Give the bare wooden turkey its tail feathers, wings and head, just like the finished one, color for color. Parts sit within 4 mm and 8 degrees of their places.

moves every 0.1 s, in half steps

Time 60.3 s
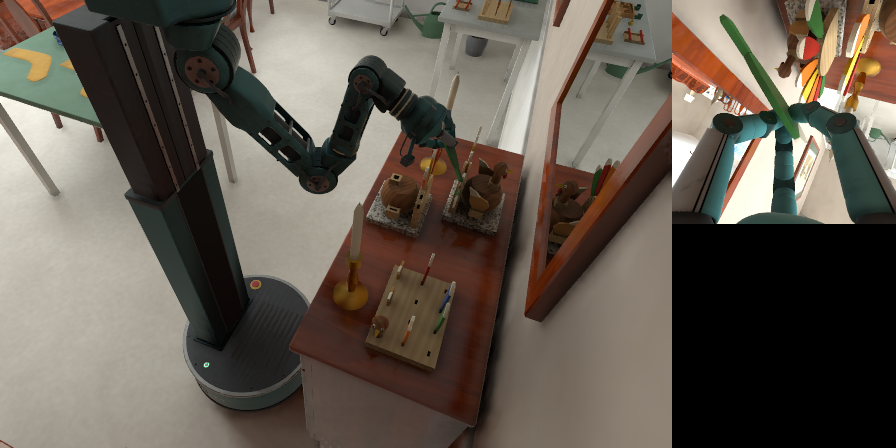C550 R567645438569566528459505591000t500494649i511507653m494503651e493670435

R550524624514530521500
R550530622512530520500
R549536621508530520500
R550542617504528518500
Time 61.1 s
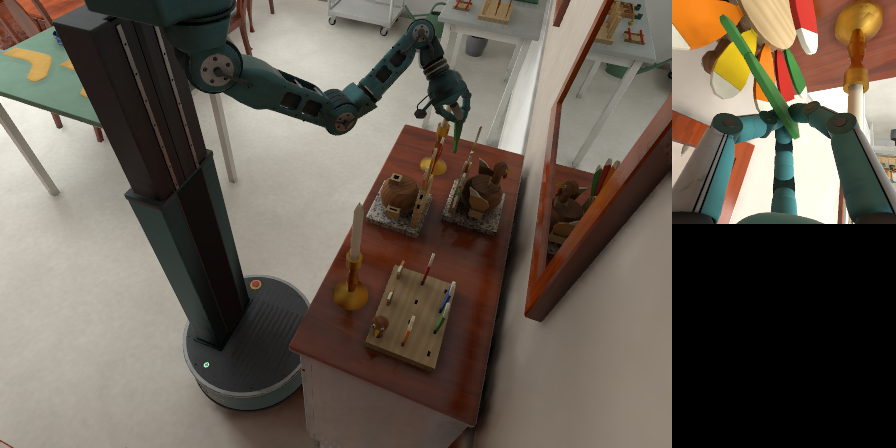C550 R588665485555583511488494599000t500494649i511507653m494503651e503651468

R536596558504486536500
R512596533511486546500t500522484
R488588510515490555500
R473568495514494552500
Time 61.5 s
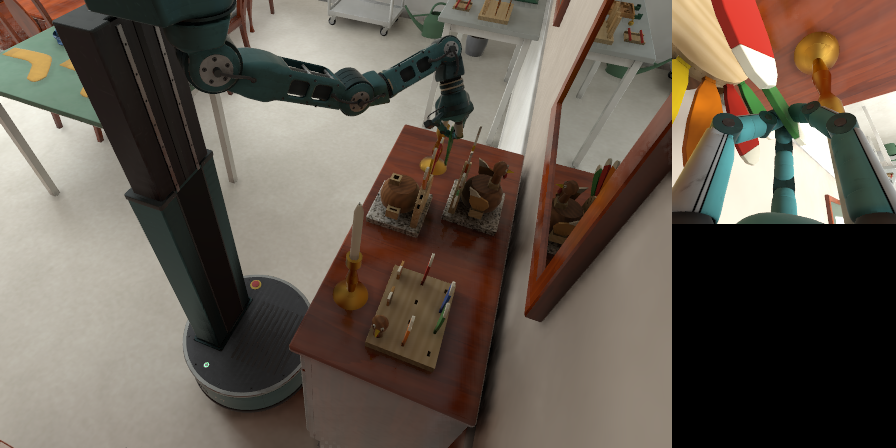C550 R589683491528594519484485598000t500494649i511507653m494503651e511638469

R468546493509498540500
R473526495503500524500
hold
R496500498501500503500
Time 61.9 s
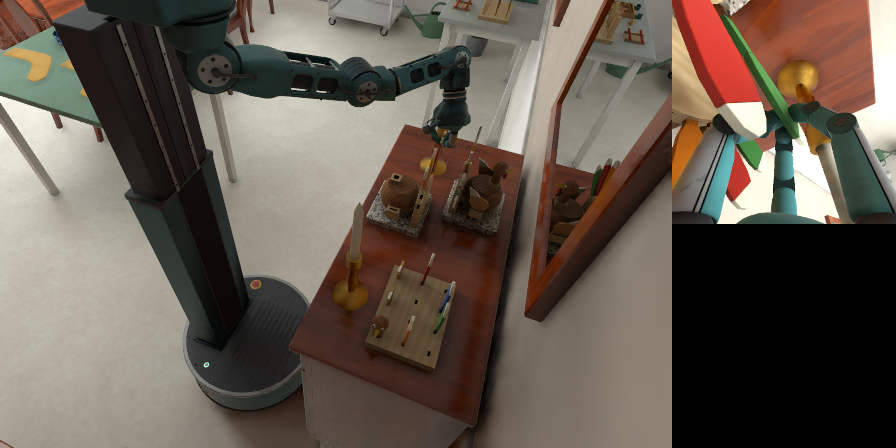C550 R583689491509597523487478597000t500494649i511507653m494503651e515631468

R501498498
hold
hold
R497502496
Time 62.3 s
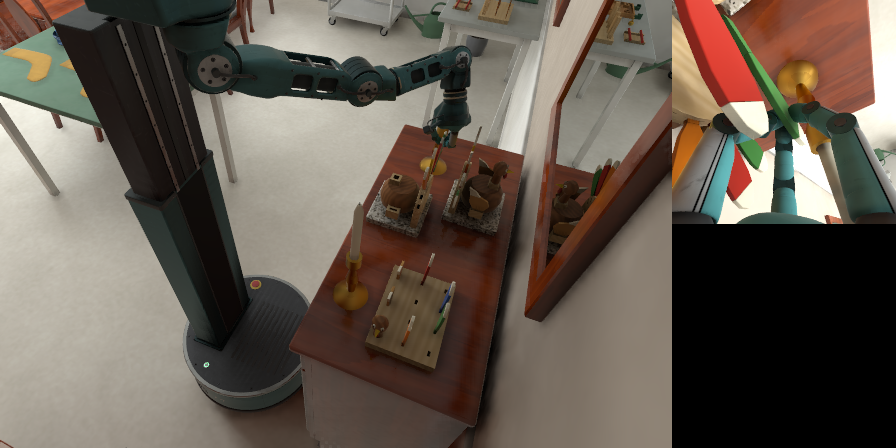C550 R583689490508597523487478597000t500494649i511507653m494503651e516630468

R494504495
R491506491
R493506487
R495506488
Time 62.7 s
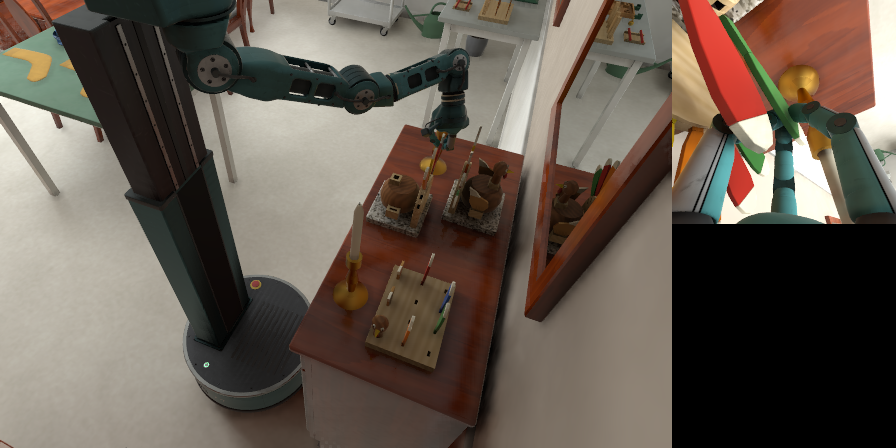C550 R582690489508597523487478597000t500494649i511507653m494503651e514635466

R495506488
R496506489
R496506489
R496504494
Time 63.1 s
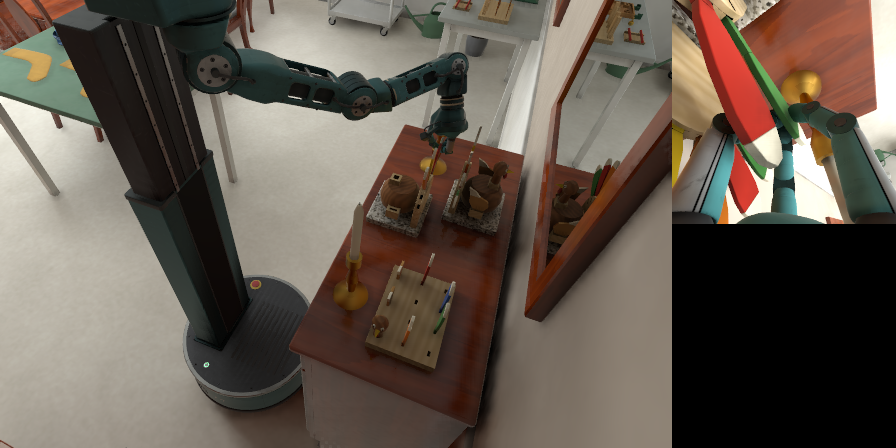C550 R581692486508597523487478597000t500494649i511507653m494503651e513638465

hold
hold
hold
R496502489
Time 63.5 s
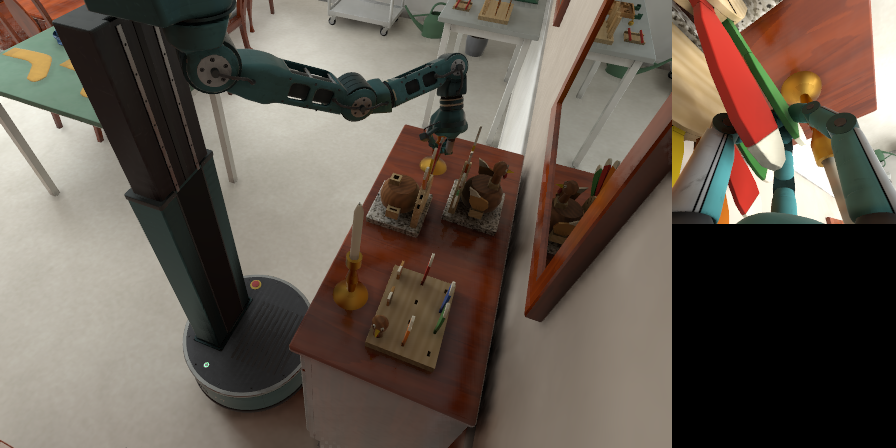C550 R581692486508597523487478597000t500494649i511507653m494503651e513639465

R494506481
R491510478
R492508480
R495506484
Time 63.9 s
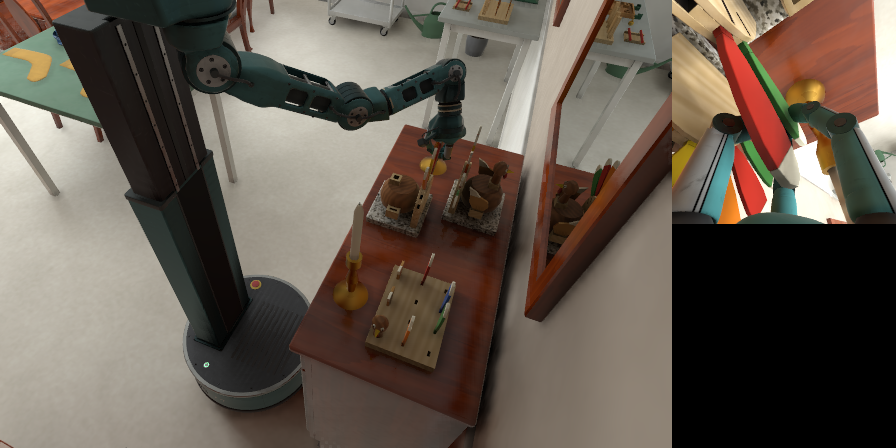C550 R579693482508597524487478597000t500494649i511507653m494503651e511643462

R497504487
hold
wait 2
R499500497t500519487i466480471m528484474
Rt500505495i481489486m513493488
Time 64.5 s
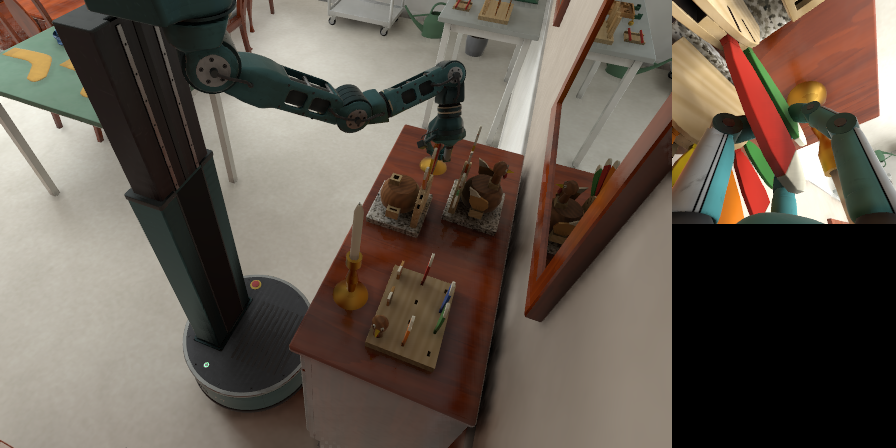C550 R579694481508597524487478597000t500494649i511507653m494503651e511644461

R497502496t500488502i502501497m492504499
Rt500482503i509505499m485509501
Rt500481504i511506500m484509503
R501498498t500489502m487508503
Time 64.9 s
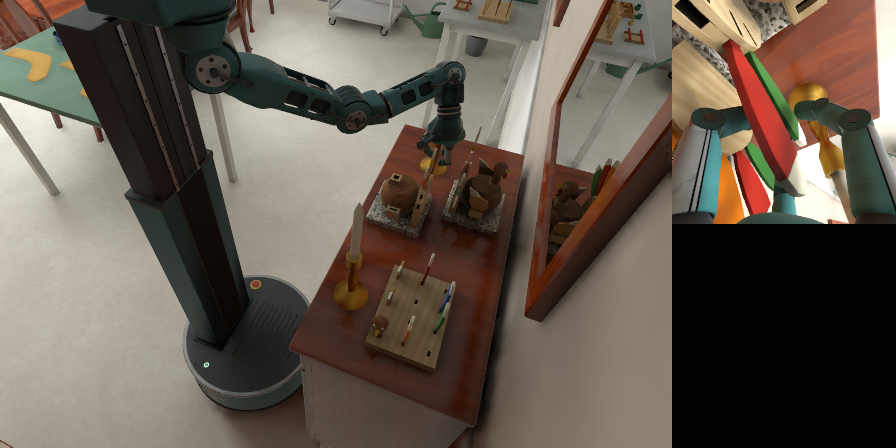C550 R579694481508597523487478597030t500476652i520511652m481511652e511645461

Rt500497500i504502501m495503501
Rt500501500i500500501m499500500
hold
hold
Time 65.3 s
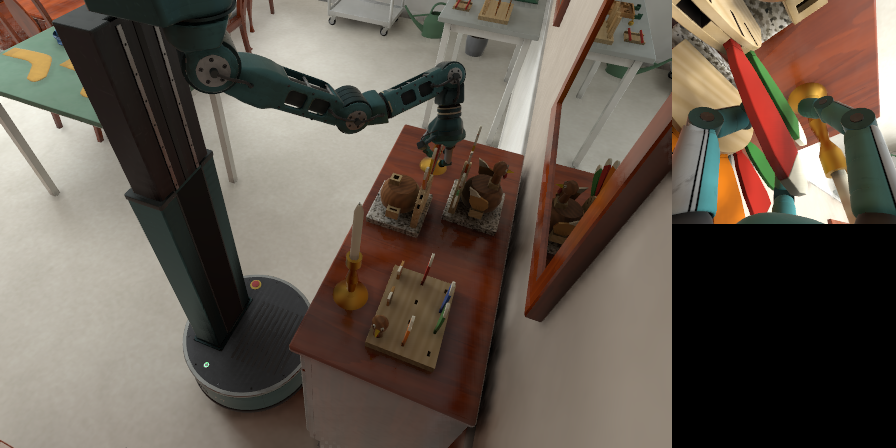C550 R579694480508597523487478597034t500475652i522512653m478513652e511645461

R503488508t500497500i503502500m498501500
R506474514t500495500i505503500m496502500
R510458521503502499500
R514446525504504500500i502501500
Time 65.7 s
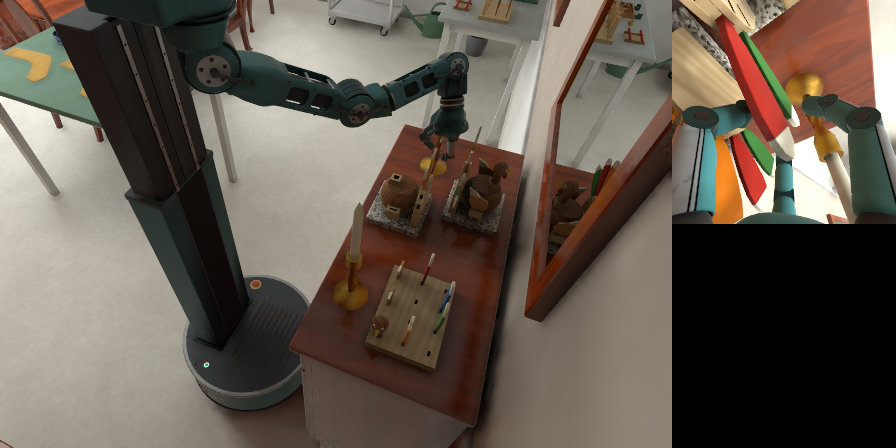C550 R580688484509597524488477596042t500471652i526515653m475514652e512641463

R526424529513518500500
R537406530526534502500
R540402518538548508500
R539410506546558515500
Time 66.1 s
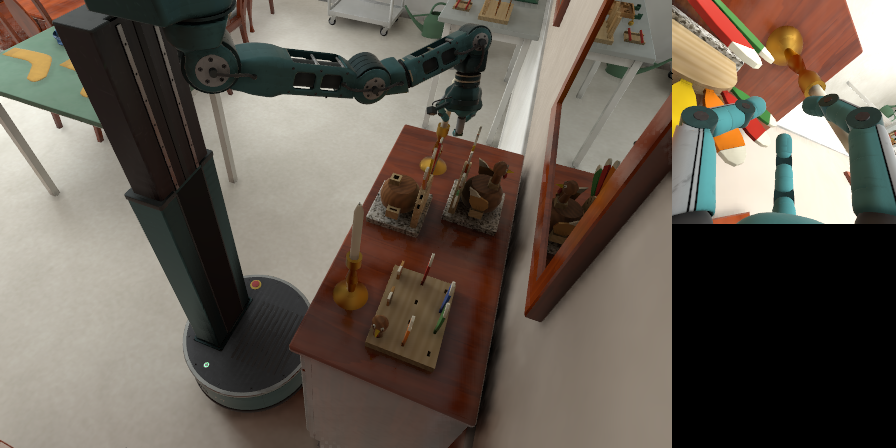C550 R588669489514590540514458590043t500471652i526515653m474515652e520625462

R538422492552562517500
R539434481554562518500
R538446470552562522500
R537454463549564523500
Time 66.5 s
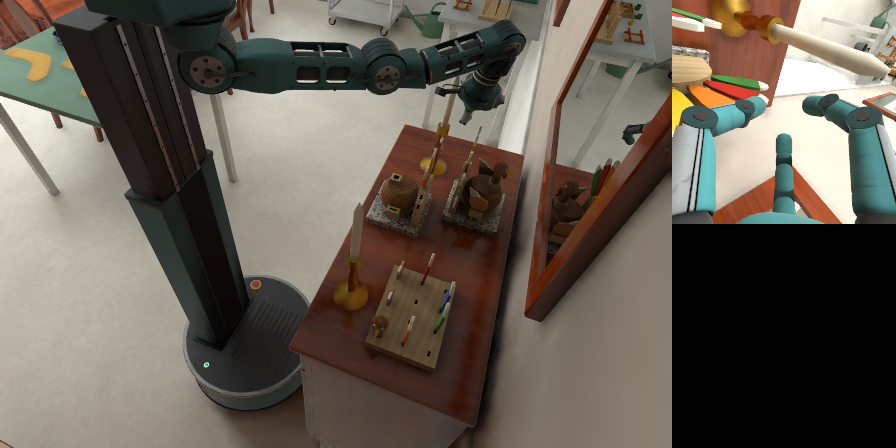C550 R596656486526574562555436553043t500471652i526515653m474515652e526612451

R536466451546564525500
R534476441543566526500
R531482430537568530500
R524494422532566534500
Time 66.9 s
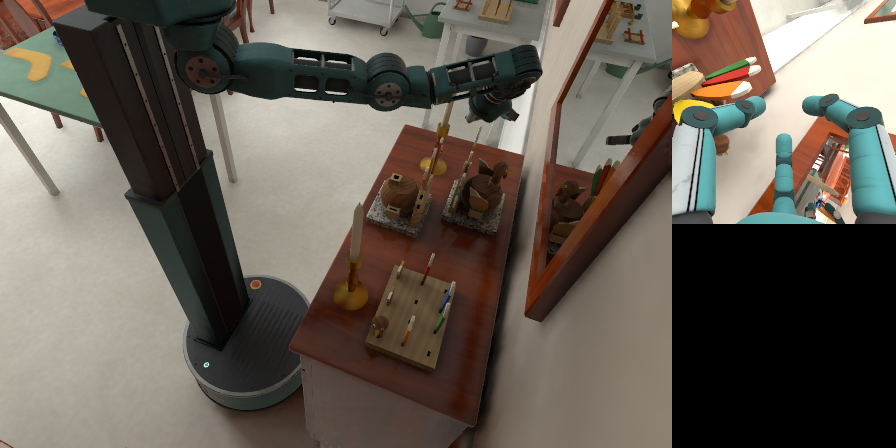C550 R603651475542563565579439508043t500471652i526515653m474515652e527613437

R518498415529566539500
R513506408528566543500
R505508402524566546500
R498512394520564548500
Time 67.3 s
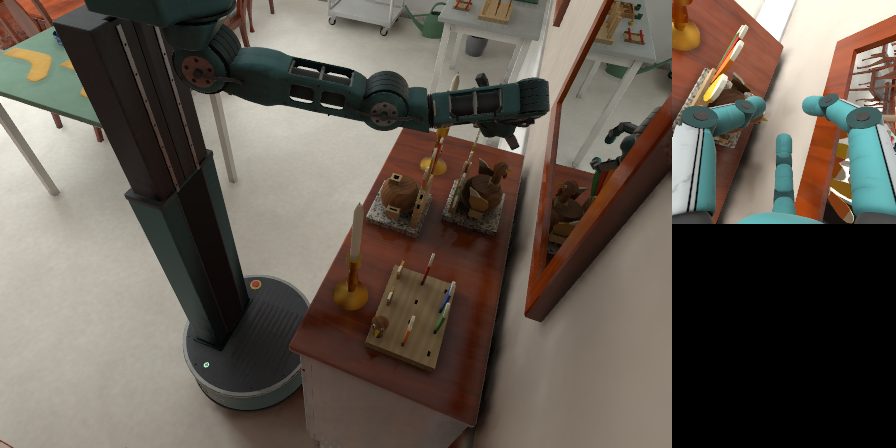C550 R606652453552567553584472453043t500471652i526515653m474515652e526616425

R490514387519564550500
R481516383518564549500
R471518380518562549500
R462516376516560548500
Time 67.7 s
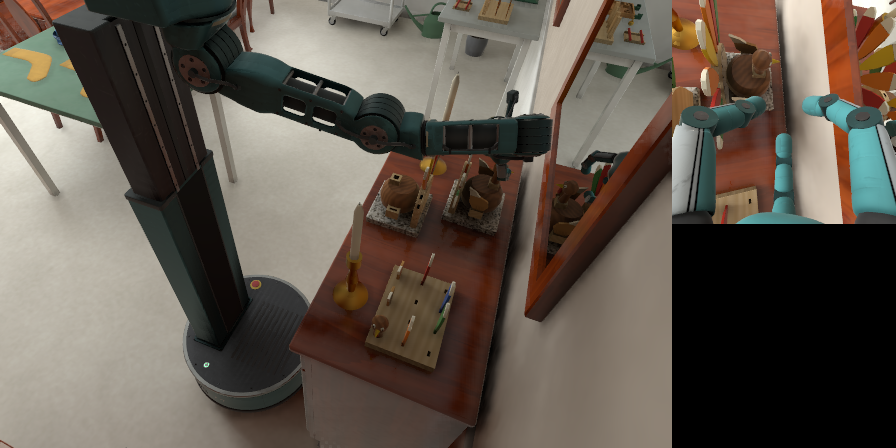C550 R601655428547579540557507418043t500471652i526515653m474515652e522620412

R455516376514556547500
R450516378512552547500
R443518382511548544500
R440518384508546542500
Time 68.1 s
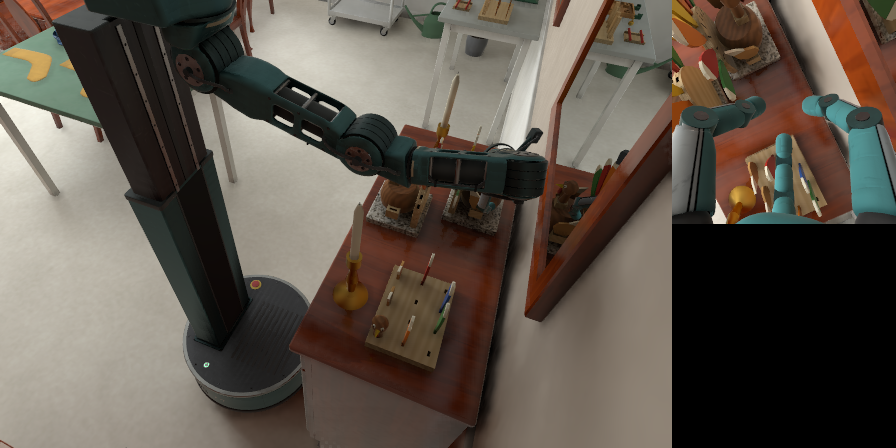C550 R590659403533589533518528406043t500471652i526515653m474515652e517622399

R436520387507542539500
R433522390508538538500
R426526393508538533500
R424530397507538530500
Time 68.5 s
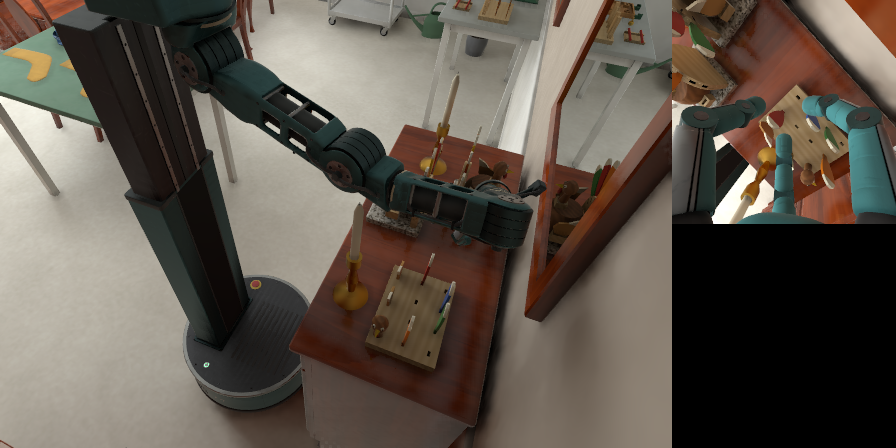C550 R574664380518593531483534407043t500471652i526515653m474515652e510620387

R421540399509540527500
R421548404510542525500
R420560410510546525500
R421564417506548523500
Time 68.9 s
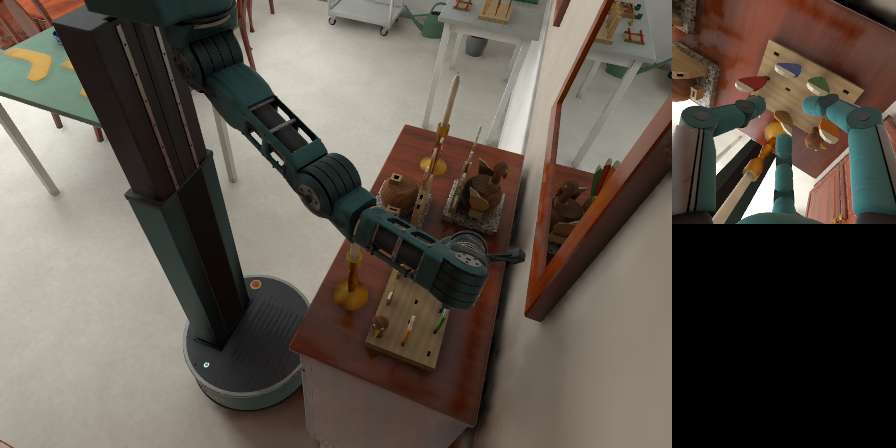C550 R558675361511594533449534421043t500471652i526515653m474515652e499626377

R424568428500550522500
R434566440493548519500
R449554459490538515500
R466536474492526512500
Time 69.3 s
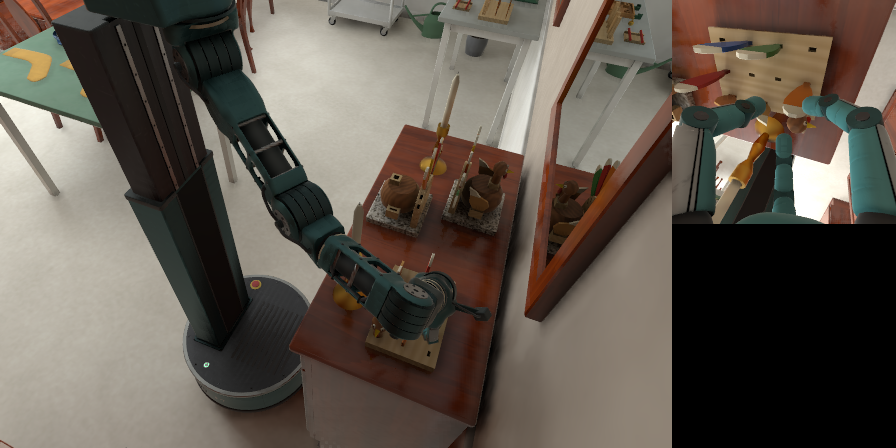C550 R546686350509596528426525438043t500471652i526515653m474515652e488641375

R484518487495512506500
hold
hold
hold
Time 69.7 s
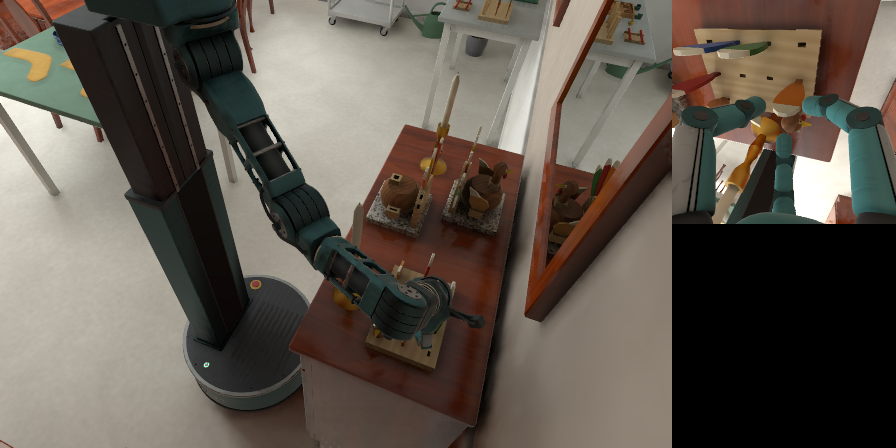C550 R543689348507596525422521442043t500471652i526515653m474515652e486644376

R501514503t500505500i495497500m504498500
R501528503498500499500
R502536505t500505500i495497500m504498500
R503536504t500505500i495497500m504498500
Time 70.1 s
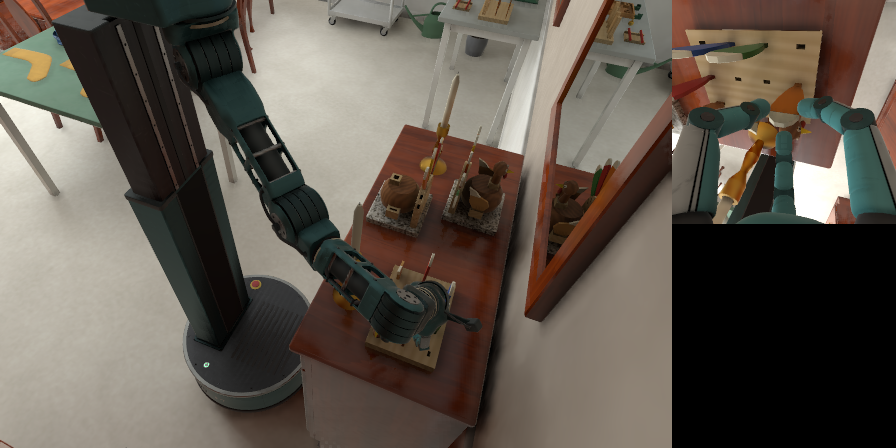C550 R544694349508597525422521441032t500476652i521512653m478513652e486645377

R503534504t500505500i495497500m504498500
R501528503t500505500i495497500m504498500
R500522504t500505500i495497500m504498500
R501516503t500505500i495497500m504498500
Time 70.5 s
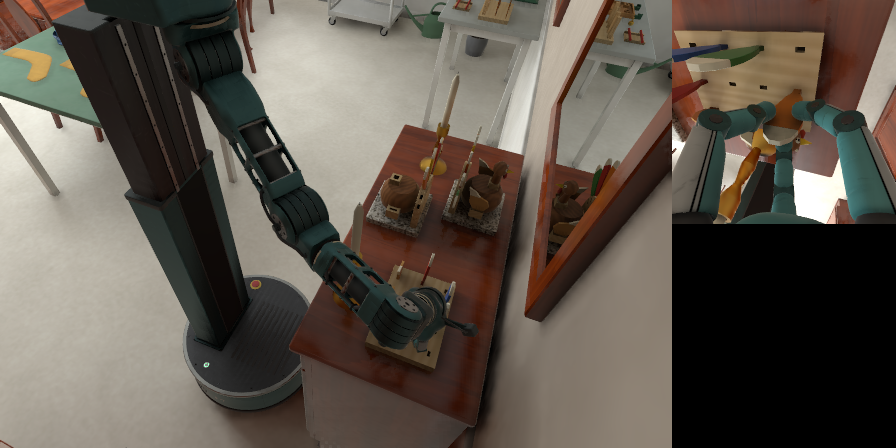C550 R544700349508597525422521441020t500482652i515509653m482510652e486646377

R499510502t500505500i495497499m504498500
Rt500505500i495497499m504497500
R500500500t500505500i495497500m504497500
Rt500505500m505497500
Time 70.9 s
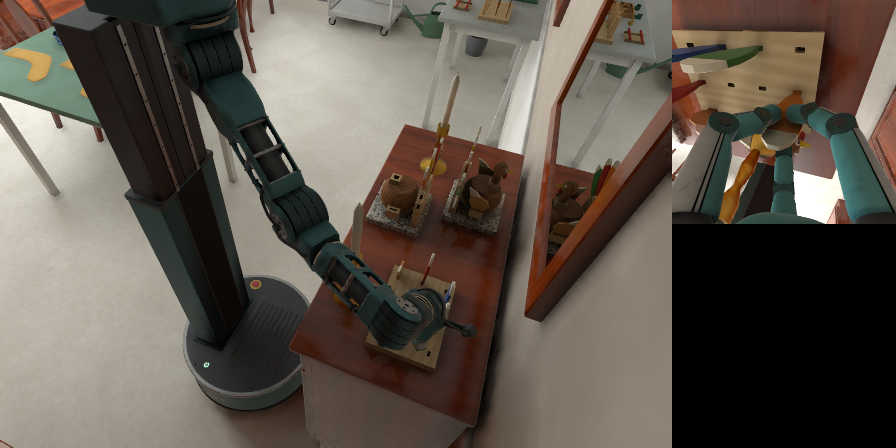C550 R544701349508597525422521441009t500488653i510506653m487508653e486646377

Rt500505500i496497500m505497500
Rt500505500i499500500m500500499
Ri498499499m503498499
Rt500511493i484491490m517490490
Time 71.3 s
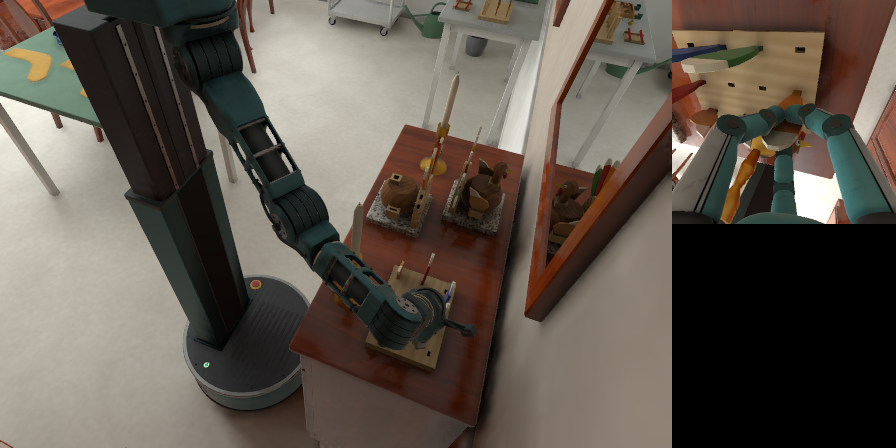C550 R544701349508597525422521441006t500492653i509505653m486508653e486646377

R500498500t500521486i472484478m531482478
R500488500t500528479i465480467m538478466
R500476500t500527480m537479467
R502468501
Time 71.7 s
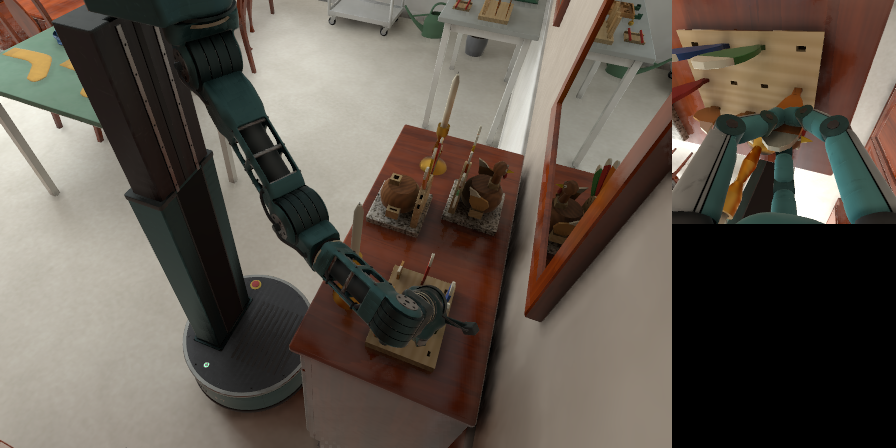C550 R544697349508597524422521441000t500494651i505503652m489507653e486646378

R502464501
R504458502502498501500
R507450504504494502500
R522434518504478504500
